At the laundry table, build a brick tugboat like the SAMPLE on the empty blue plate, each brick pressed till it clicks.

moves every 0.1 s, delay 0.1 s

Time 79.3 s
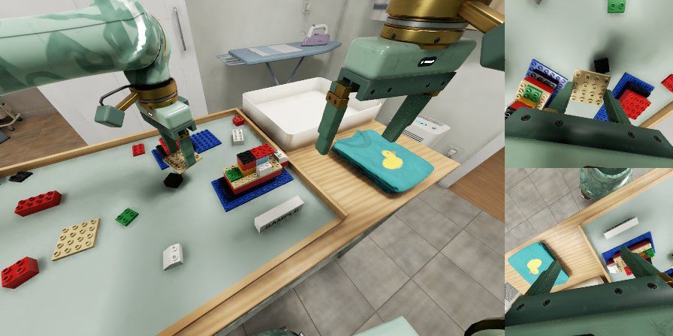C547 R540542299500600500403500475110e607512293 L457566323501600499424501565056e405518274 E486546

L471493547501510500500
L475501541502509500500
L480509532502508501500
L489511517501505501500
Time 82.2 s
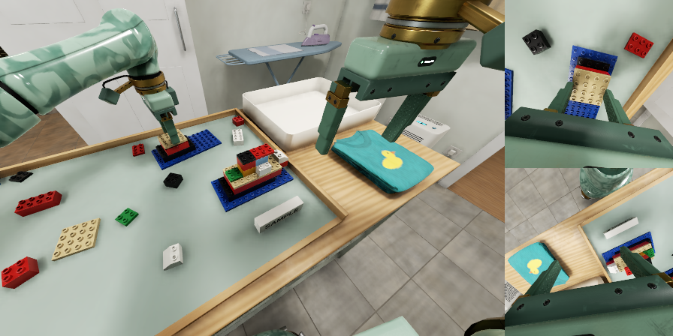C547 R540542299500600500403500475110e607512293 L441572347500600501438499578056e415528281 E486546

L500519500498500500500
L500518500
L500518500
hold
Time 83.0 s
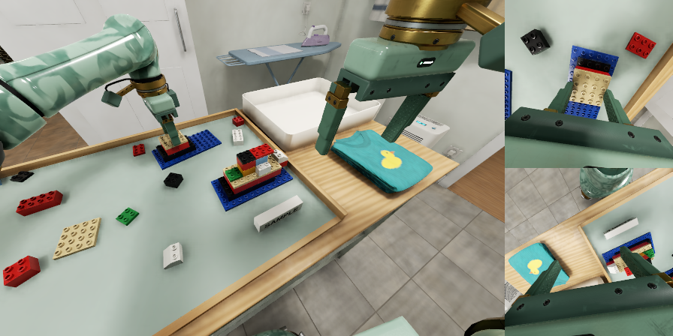C547 R540542300500600500403500475110e607512294 L441573348500600500438500578057e415529282 E486546

hold
hold
L500509499498500499500
L501501499499500499512
L501499499
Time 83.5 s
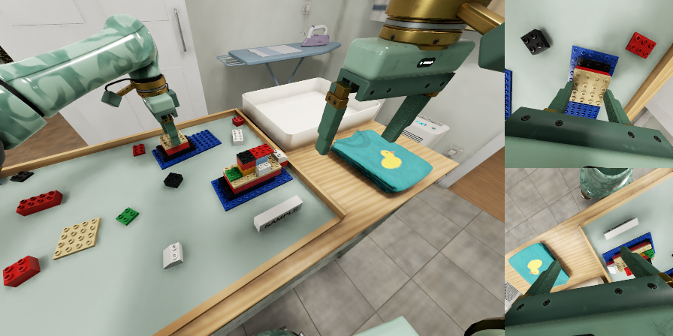C547 R540542299500600500403500475110e607512293 L441573348500600500438501578057e415529282 E486546

hold
hold
R497501498500499500472 L499496498
R484507493500495500500 L495484492
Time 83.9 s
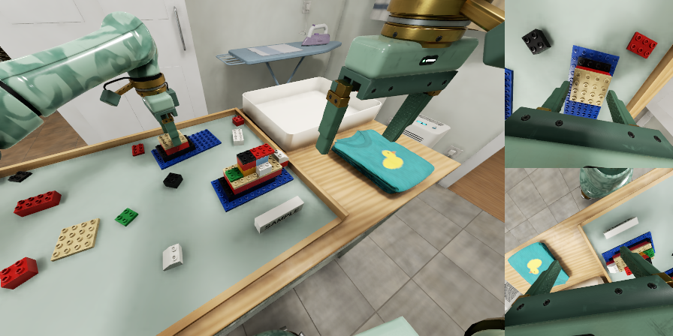C547 R540542299500600500403500475110e607512293 L442573347501600499438501578069e415529281 E486546

R469514487500491500500 L489472483
R456520482500487500500 L477475468
R448523479500485500500 L468484454500500500500
R445524478500484501500 L463489448500500501500
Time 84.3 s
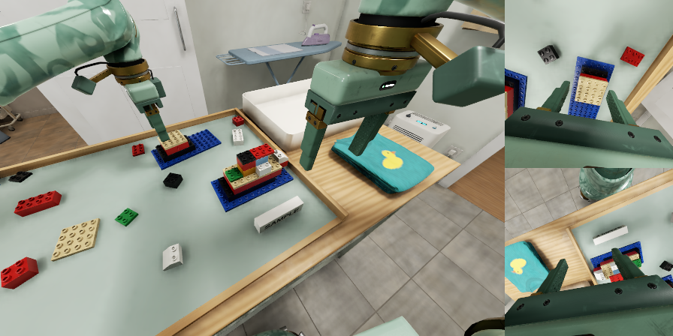C547 R528547295501600500407501463082e596512300 L436564339501600499438501578069e405523276 E486546

R446525478500484501500 L465492448500500501500
R447525478500484501500 L474499459
R446525478499484501500 L482506472
R446525478499484501500 L490507486
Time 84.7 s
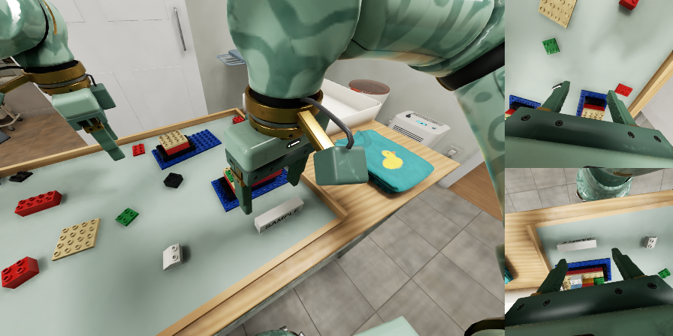C547 R504558286501600501419501442082e570514311 L422561319500600501438499578069e385521259 E486546

R447524478500485501500
R447524478500485501500
R449524479500484501500e446513492
R459522484500487502500e458513491
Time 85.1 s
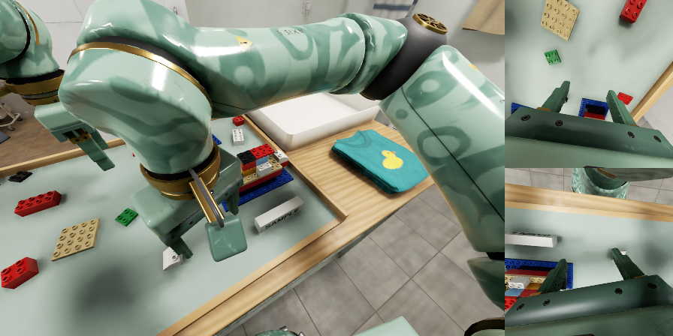C547 R481569276501600500434501425082e543517311 L420563315500600500438500578069e382522256 E486546

R472517489500491502500e472512493
R487510494
R496503499
hold
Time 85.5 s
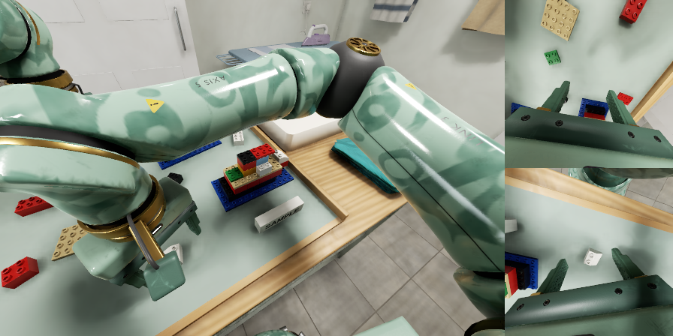C547 R468576271500600500446500416082e530522308 L420563315500600500438500578069e382522256 E486546

hold
B500501501
B499508511
R500500499 B496519527
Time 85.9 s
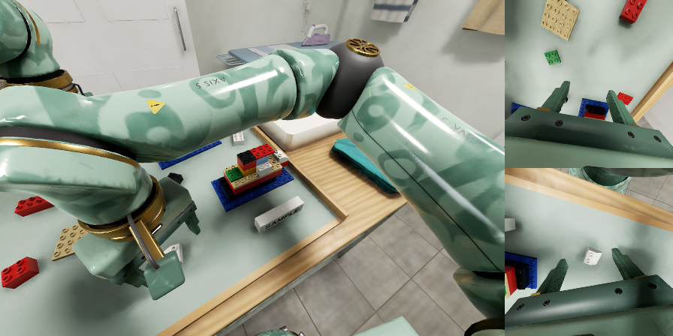C547 R467576271500600500446500416082e530522308 L420563315500600500438500578069e382522256 E486546

R497500498501499499500 B494530542
B492536551
B492536551
L502499499 B494529541
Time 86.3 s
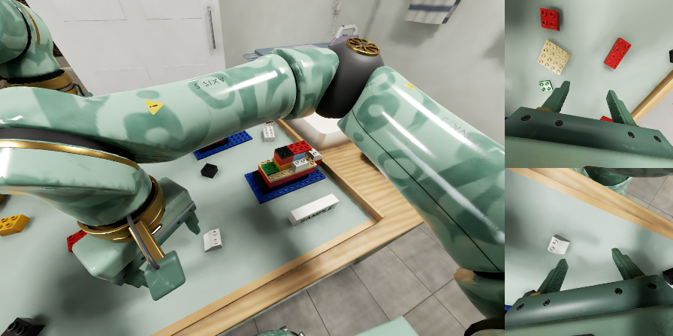C547 R467577271500600500446500416082e530522308 L420563315500600500438500578069e382522256 E486546

B497517524
B499508512
B500512517
B500524534
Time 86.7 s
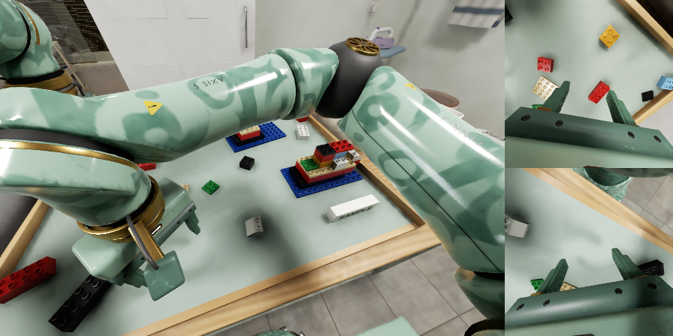C547 R467577271500600500446501416082e530522308 L420563315500600500438500579069e382522256 E486546

R495500497 B500535549
B500539554
B500535548
B500525534
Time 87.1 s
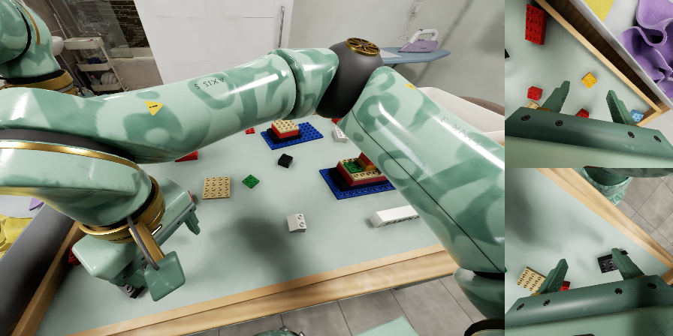C547 R468577271500600500446500416082e530522308 L420563315500600500438500578069e383522256 E486546

B500511516
hold
hold
hold
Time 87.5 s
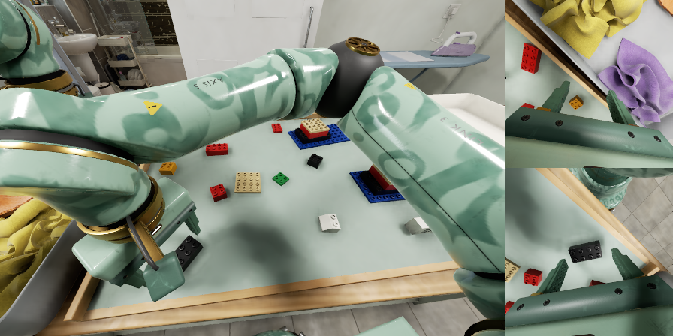C547 R468577271500600500446501416082e530522308 L420563315501600500438500579069e382522256 E486546

hold
hold
hold
R500510501500500500496
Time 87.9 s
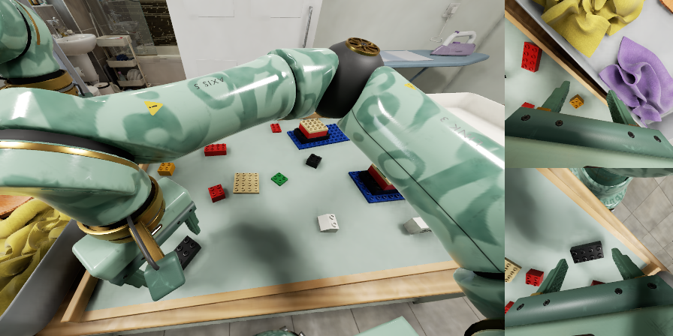C547 R467577271500600500446500416082e530522308 L420563315500600500438500578069e382522256 E486546

R499519501
R499518500
R500511500
R501505500
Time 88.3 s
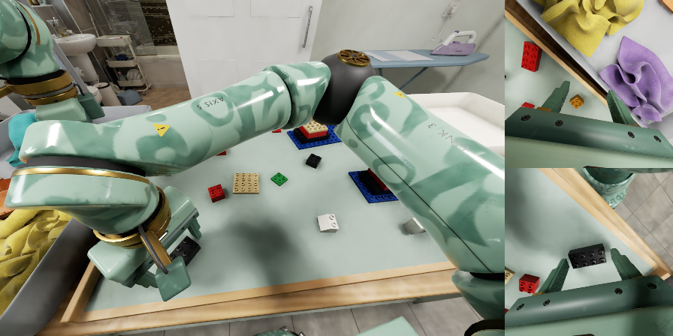C547 R467583272500600500446500416078e529525308 L420563315500600500438500578069e382522256 E486546

R500502500500500500460
R500500499500500500460
R500500499500500500490
R500500499500500500490
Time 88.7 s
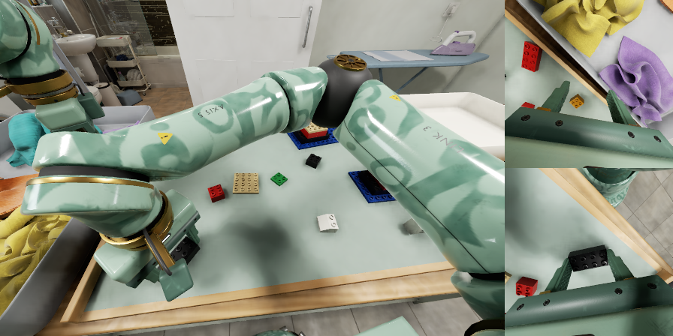C547 R467584272500600500446500416062e529526309 L420563315500600500438500578069e382522256 E486546

R501497500500501500490 L498499499
R505484504500506500500 L486495496
R511472511500513500500 L472491493
R524476524500520500500 L459492489
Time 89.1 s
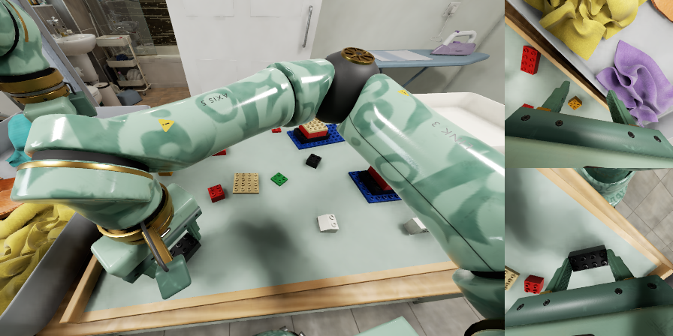C547 R469580273500600500441500419062e530524309 L415561314500600500438500578069e381522254 E486546

R536485536500524499500e546498513 L453497488
R541491542500526499500 L462504491
R543494542500526499500 L475509494
R543494542500526499500 L488506497
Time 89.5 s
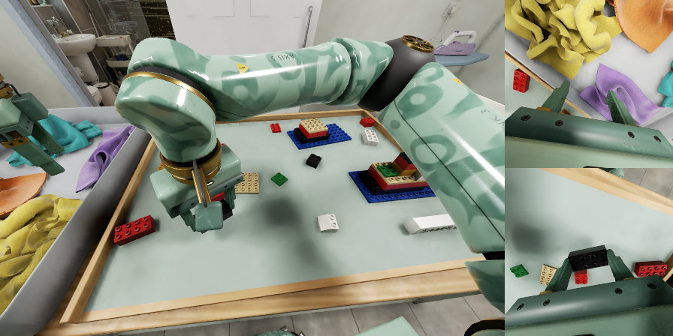C547 R484573289500600500416500446062e549522313 L398562310501600500438500579069e375524245 E486546

R543494543500527500500
R543494543500527500500
R543494543500527499500 L501500499
R543494543501527499500
